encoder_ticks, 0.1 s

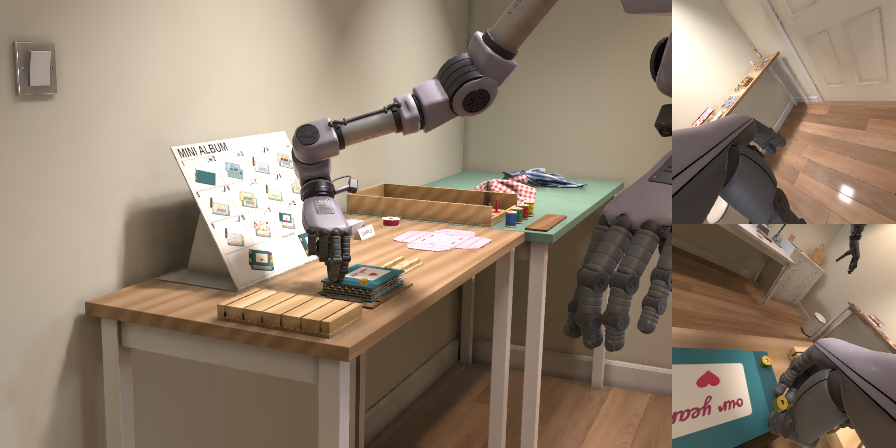R joints 11 37 56 76 -82 -108, 373 -475 49, 2 3 -100, 19 98 3, 18, tips 15 31 124, 22 64 125, 5 64 125, -11 40 66, -27 38 59. L joints 22 23 85 23 -71 -2, 592 425 239, 0 0 -100, -100 0 0, 96, tips 15 12 123, 26 -105 124, 5 -106 125, -16 -106 122, -40 -102 103. Torso joints 770. Base. Camera 1124 891 439, -47 -86 -19, -88 48 1
2175,2463,2690,2917,1112,824,18,15,31,124,22,64,125,5,64,125,-11,40,66,-27,38,59,2299,2305,3016,2311,1245,2025,96,15,12,123,26,-105,124,5,-106,125,-16,-106,122,-40,-102,103,770,0,0,2048

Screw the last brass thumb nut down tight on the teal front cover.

2336,2405,2487,2746,968,571,12,15,34,125,22,59,125,5,60,125,-11,40,66,-27,38,59,2299,2306,3016,2313,1245,2025,96,15,12,123,26,-105,124,5,-106,125,-16,-106,122,-40,-102,103,770,0,0,2048
